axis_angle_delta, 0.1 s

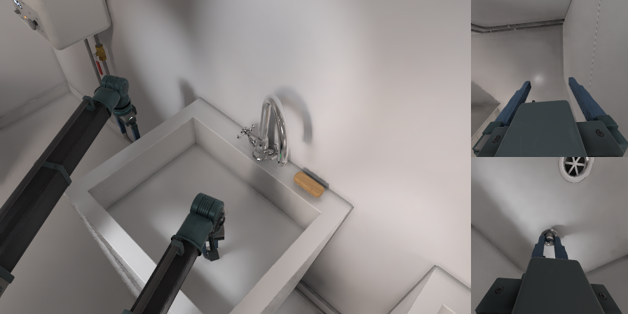R 695 59 46, -1 1 -100, 77 -64 -1, 19. L 796 571 45, 0 0 -100, 0 -100 0, 80. Camera 422 -273 1048, 45 41 -79, 69 -73 2

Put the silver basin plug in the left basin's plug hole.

right position: 0.5 0.4 0.0; rotation: 0.24 -0.97 0.09 0.1; gripper: 0.0
left position: 0.0 0.0 0.0; rotation: 0.68 -0.73 -0.04 0.1
